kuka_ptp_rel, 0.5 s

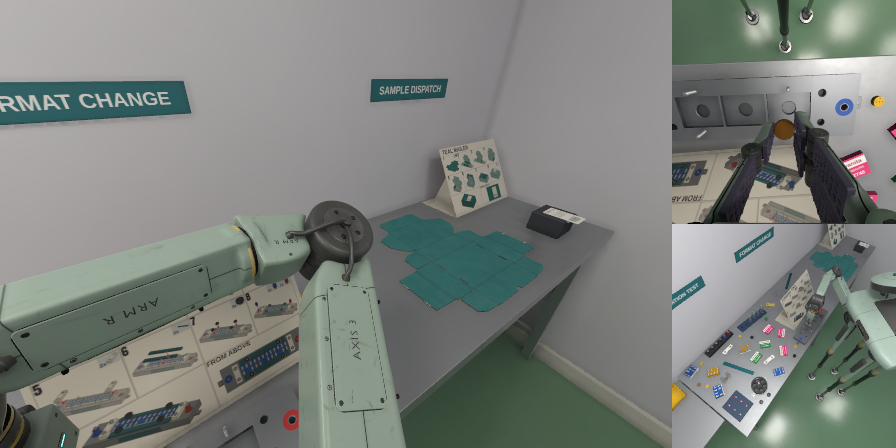R joints -7 109 -66 131 -61 95 -77, 289 310 130, 1 0 -100, -64 77 -1, 22. Torso joints 604. Base. Camera 245 15 540, 86 14 -49, 16 -99 0

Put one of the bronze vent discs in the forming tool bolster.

PTP_REL {A1 -0.64, A2 -1.12, A3 -1.86, A4 0.89, A5 -1.74, A6 -0.94, A7 -1.14}
GRIP(20.3)
